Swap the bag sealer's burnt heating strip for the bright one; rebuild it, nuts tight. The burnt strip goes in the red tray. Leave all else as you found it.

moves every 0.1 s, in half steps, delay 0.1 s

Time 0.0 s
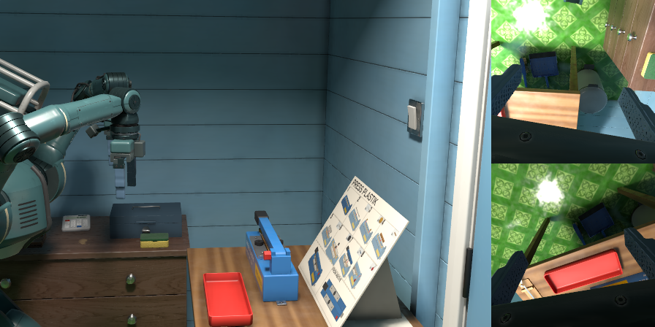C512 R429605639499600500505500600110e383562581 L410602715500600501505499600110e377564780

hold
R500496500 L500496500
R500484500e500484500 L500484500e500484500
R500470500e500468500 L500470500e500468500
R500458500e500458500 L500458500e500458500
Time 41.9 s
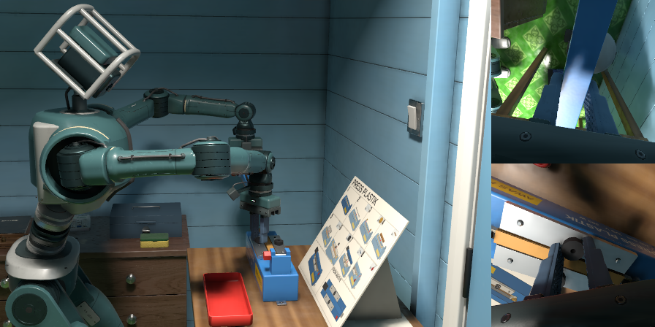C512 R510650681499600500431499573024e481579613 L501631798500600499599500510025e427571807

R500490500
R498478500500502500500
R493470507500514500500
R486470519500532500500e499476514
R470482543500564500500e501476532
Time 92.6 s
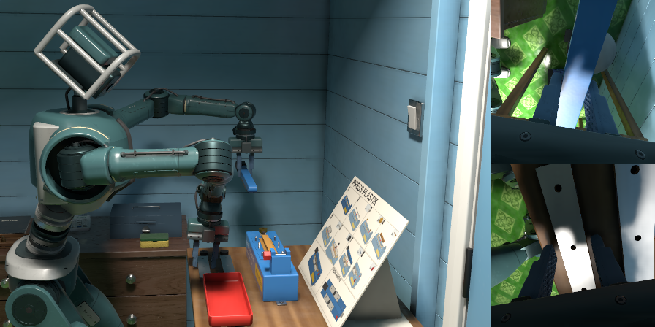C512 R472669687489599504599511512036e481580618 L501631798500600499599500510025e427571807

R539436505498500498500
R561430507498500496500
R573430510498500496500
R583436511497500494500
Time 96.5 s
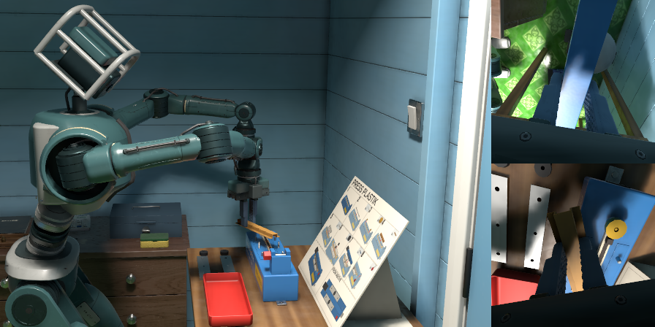C512 R500645703500600500578500562016e480572632 L501631798500600500599500510025e427572807

R413502562500406502500
R413510562500408502500
R417520562500420500500
R425534555500436500500
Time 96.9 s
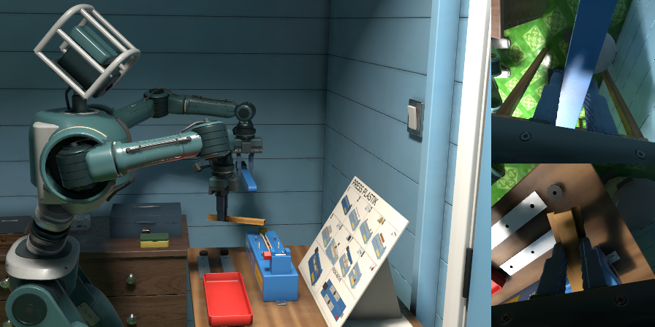C512 R484644715499600500527501596016e479573643 L501631798500600500599500510025e427571807

R453560534500464500500
R481582514500488502500
R498582502
R502570500
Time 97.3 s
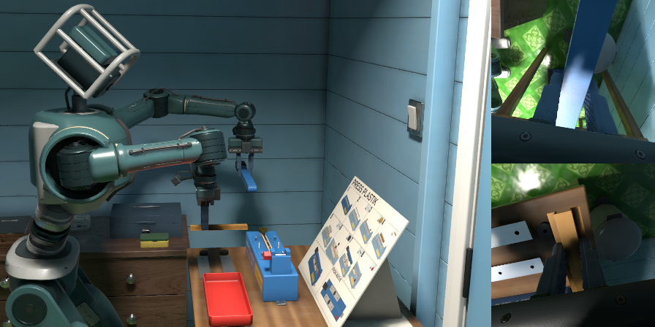C512 R470657725499600499489501599016e477581653 L501631798500600500599500510025e427571807

R500554498
R500540498
R500528500
R500520500
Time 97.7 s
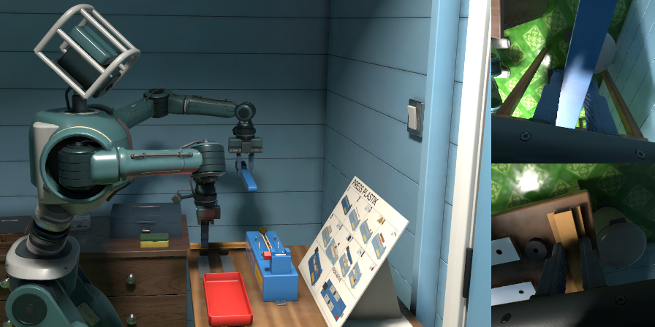C512 R470670725498600499489501599016e477588654 L501631798500600499599500510025e427571807

hold
R500504498500500500500
hold
hold
R500500500500500500500
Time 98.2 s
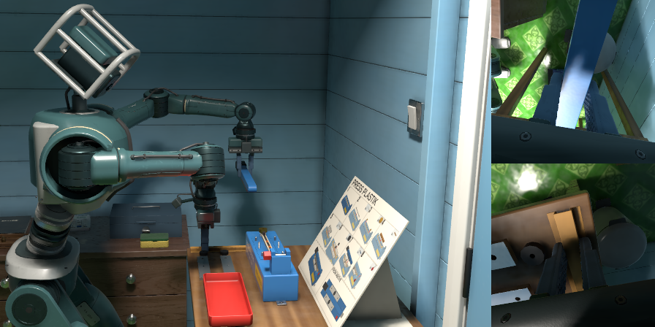C512 R470672725499600500489500599016e477589654 L501631798500600500599500510025e427571807

hold
hold
hold
R500500500500500500510
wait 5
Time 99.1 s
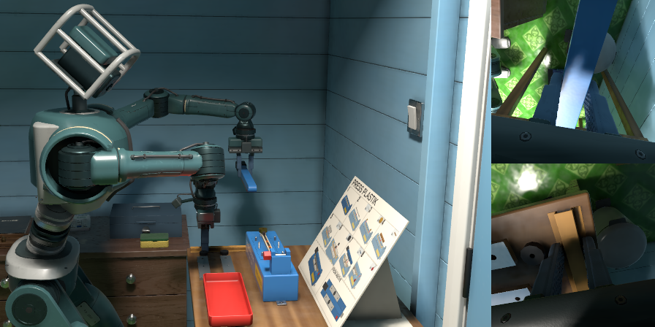C512 R470672725499600500489500599026e477589654 L501631798500600499599500510025e427571807

hold
R500492500
R500480498
R508472495500520500500
R515470493500546500510
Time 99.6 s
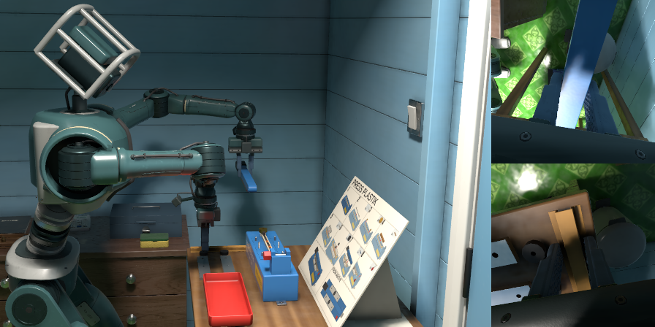C512 R470670725499600500489500599026e477588654 L501631798500600499599500510025e427571807

R521472492500574500500
R525474492500596500500
R527476490502608500500
R529476489502610498500
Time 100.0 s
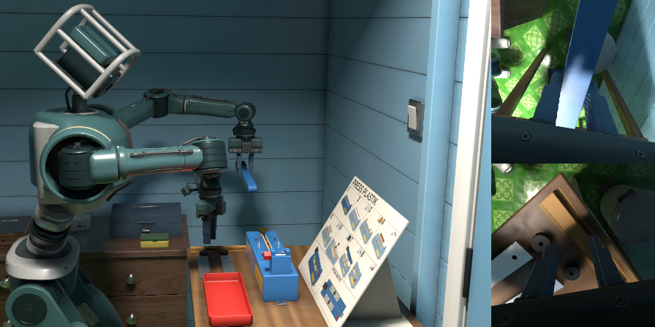C512 R475664723499600500540501592036e478584651 L501631798500600499599500510025e427571807

R531476489500610498500
R529478489500608500500
R529478489502610500500e501476490
R531480487502610500500e501476490
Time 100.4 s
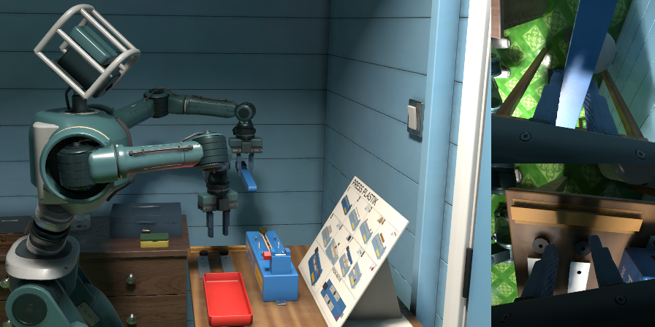C512 R481659721500600500594500534036e479580648 L501631798500600499599500510025e427571807

R531480487500608500500e499478492
R531480489500610500500
R531480489500610498500
R531480487502610498500
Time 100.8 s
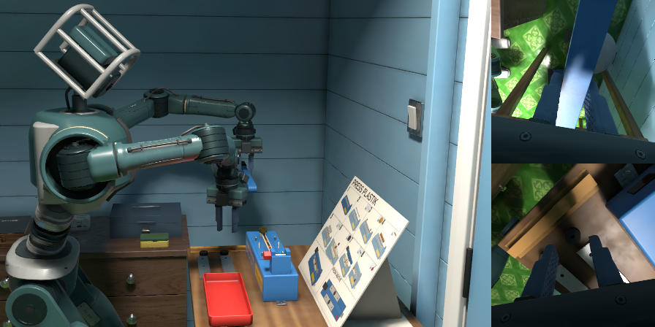C512 R487655719500600500593500463036e478576647 L501631798500600500599500510025e427571807

R531480487502610500500
R531482487500608500500
R531484487500610500500
R533482489500610500500
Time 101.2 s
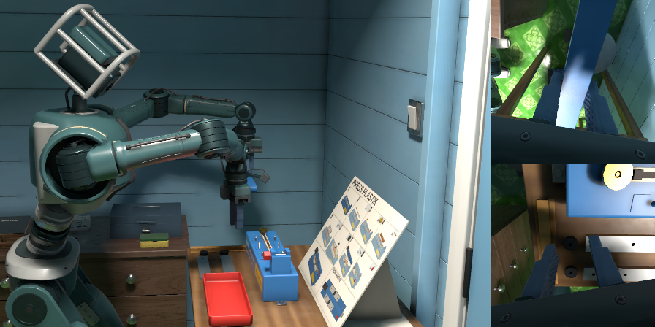C512 R495650716501600500526500403036e478572646 L501631798500600500599500510025e427571807

R533482489502608500500
R531486487502608500500
R533486487500608500500
R533486487500610500500e495484507
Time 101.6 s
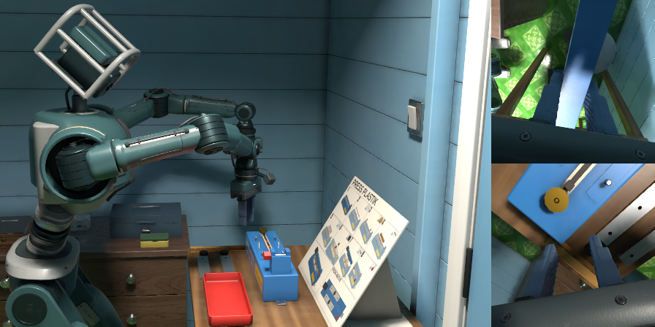C512 R502647713500600499447500415036e478569645 L501631798500600499599500510025e427571807

R533490487502604500500e495484507
R535492487502596500500e496492502
R531502489500568500500
R525514492500532500500
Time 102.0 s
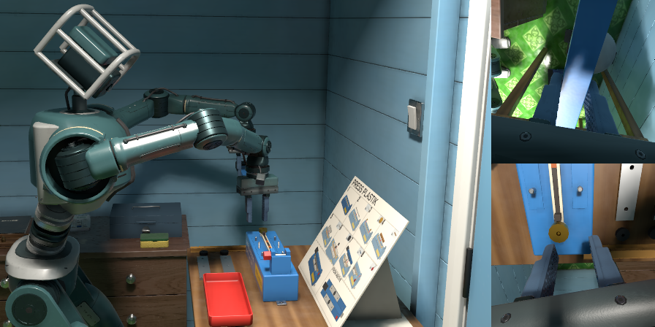C512 R509645711500600500405500469036e477567646 L501631798500600500599500510025e427571807

R514520495500510500500
R506518497
hold
R500504500
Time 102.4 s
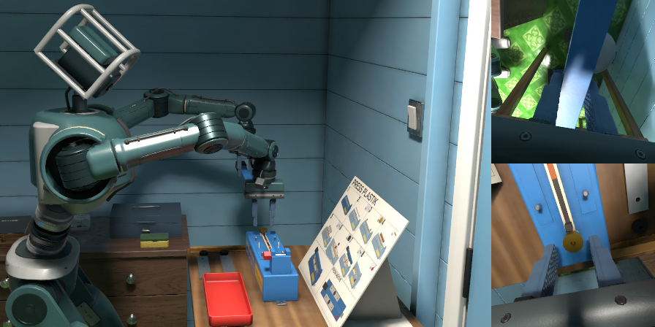C512 R513648709499600499400499493036e477569647 L501631798500600499599500510025e427571807

hold
hold
R500506498500500500497
R500510498
R500510500
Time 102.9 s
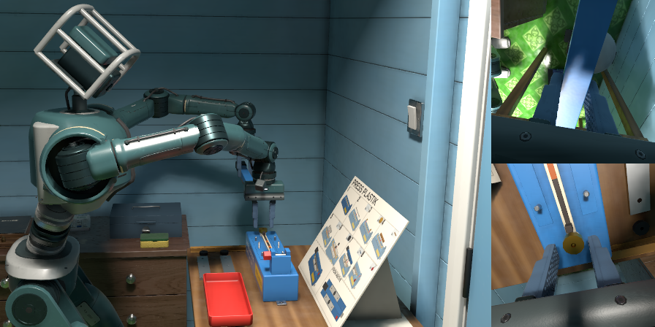C512 R513649709499600499400499492033e477570647 L501631798500600499599500510025e427571807

R500504500502500500467
hold
R500500498500500500500
hold
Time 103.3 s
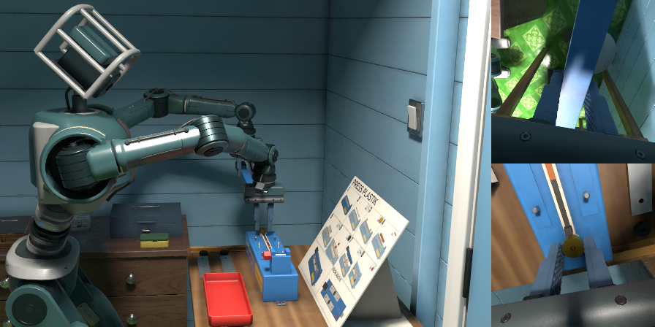C512 R513650709499600500400499492024e478571647 L501631798500600499599500510025e427571807

R500500498500492500500
R500500498500450500500
R500500498498406500500
R500500498498386500500
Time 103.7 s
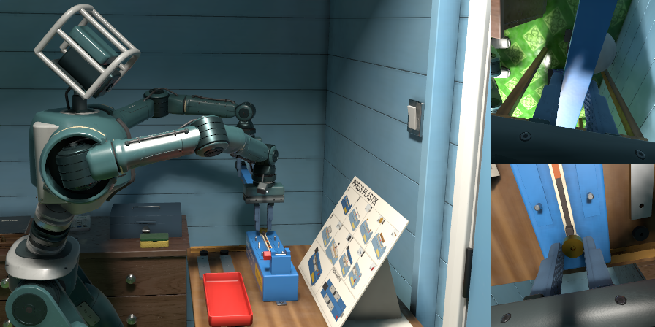C512 R513650709499600500403499477024e478571647 L501631798500600499599500510025e427571807

R500500498500380500500
R500500498500380500500
R500500498500382500500
R500500498500382500500
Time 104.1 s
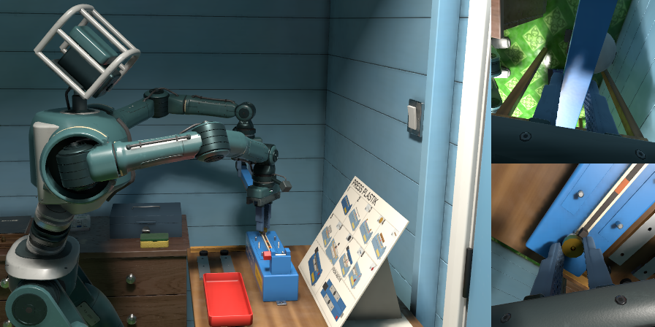C512 R513650709499600500455500411024e479574645 L501631798500600499599500510025e427571807

R500500500500382500500
R500500500500380500500
R500500500500380500500
R500500498500382500500
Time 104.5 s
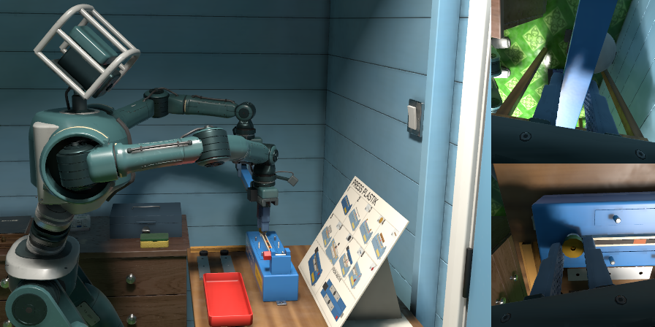C512 R513650709499600500542501409024e479577644 L501631798500600499599500510025e427571807

R500500500500380500500
R500500500500380500500e500502500
R500500500500382500500
R500500500500380500500
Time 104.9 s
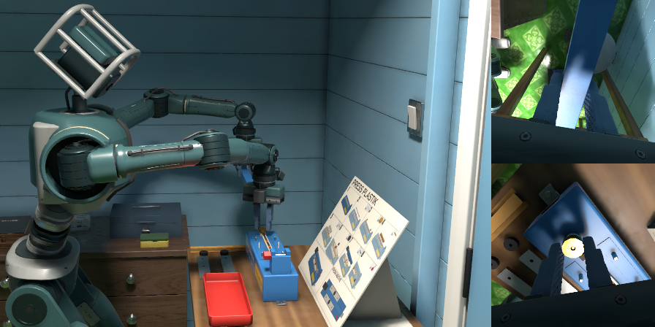C512 R513650709499600500597501475024e480579643 L501631798500600499599500510025e427571807

R500500500500382500500
R500500500500382500500
R500500500500380500500
R500500500500380500500
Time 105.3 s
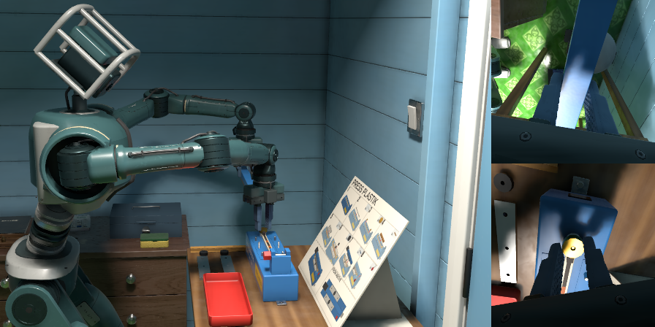C512 R513650709499600500586501551024e480581643 L501631798500600499599500510025e427571807

R500500500500380500500
R500500500500382500500
R500500500500382500500
R500500500500380500500
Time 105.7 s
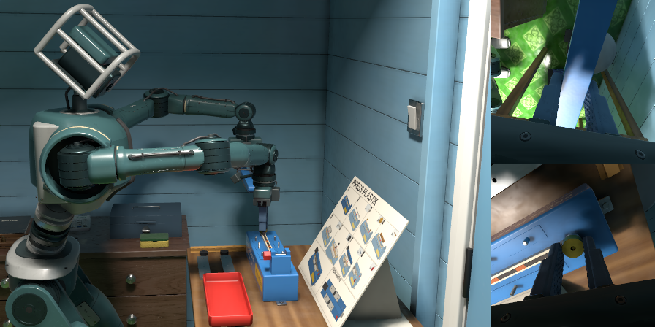C512 R513650709499600500503500600024e480583642 L501631798500600499599500510025e427571807

R500500500500388500500
R500500500500430500500
hold
hold
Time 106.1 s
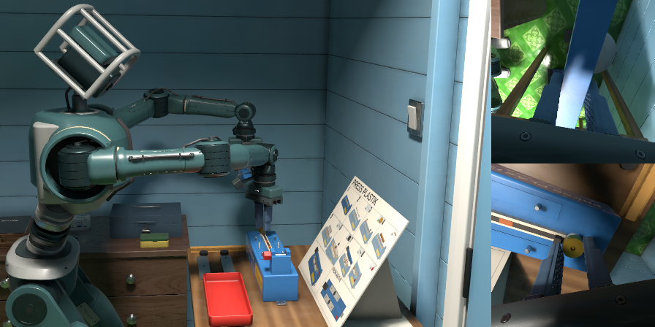C512 R513650709499600500435499576024e480584642 L501631798500600499599500510025e427571807

hold
R500500500500550500510
R500500500500600500500e498486504
R500500500500616500500
